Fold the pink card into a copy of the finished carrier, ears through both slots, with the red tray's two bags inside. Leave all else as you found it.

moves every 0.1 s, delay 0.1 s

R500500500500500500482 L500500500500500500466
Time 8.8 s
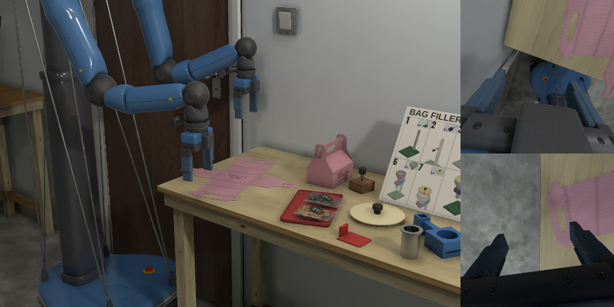C519 R479658668500600500552500586094e407603704 L517644779500600500448500414094e445609806

R500500496500491500500 L498502498500504500500
R501499489500476500500 L495506495500511500500
R501499484500467500500 L492509493500515500500
R500500482500466500500 L492510493500516500500
R500500483500466500500 L492510492500517500500
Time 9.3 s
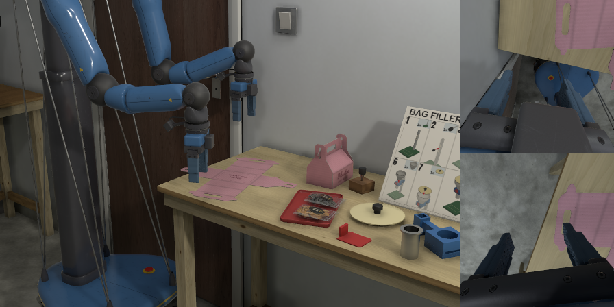C519 R479658663500600500517500598076e408602702 L514647777500600500435500424067e444610806

R501499483500465500500 L492510492500517500500
R501500484500465500500 L492510493500516500500
R500500484500465500500 L492510493500516500500
R500500483500465500500 L492510493500517500500
R500500483500465500500 L492510493500517500500
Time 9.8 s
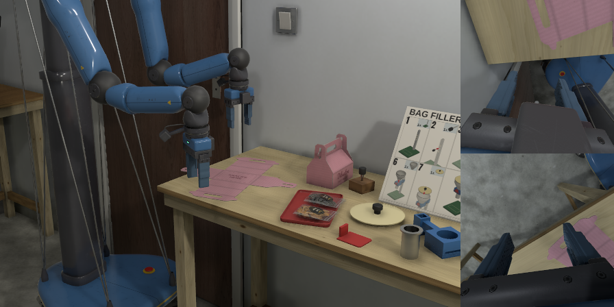C519 R479658654500600500453499588076e411599697 L510652773500600500414500449060e440610807

R501499483499465499500 L492510492499517500500
R501500484499465499500 L493510492499516500500
R501500484500465500500 L492510493500516500500
R501499483500465500500 L492510493500517500500
R500499483500465500500 L492510493500517500500
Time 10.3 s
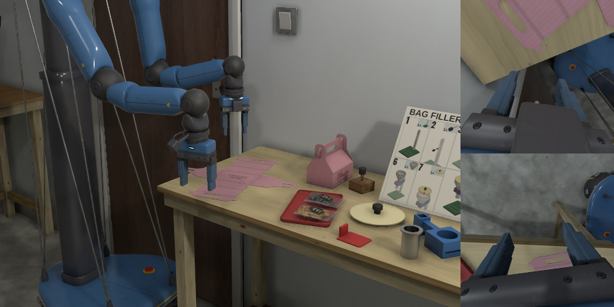C519 R479658645500600500409500540076e414596691 L506658769500600500402500479060e437611808

R500500483500465500500 L493509493500516500500
R500500488500474500500 L495506495500511500500
L498503497
R500499499499498500500
hold
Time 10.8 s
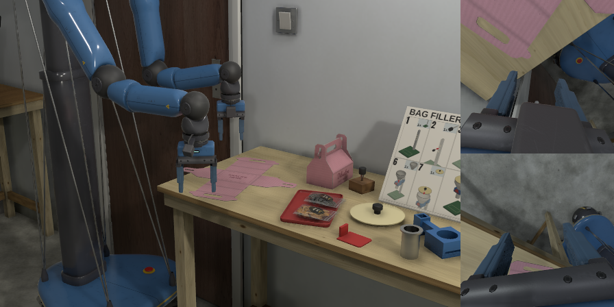C519 R479658638500600500400500498076e416593687 L503662766500600500400500498060e435611808

R500500501 L500499501
hold
hold
L499499500
hold
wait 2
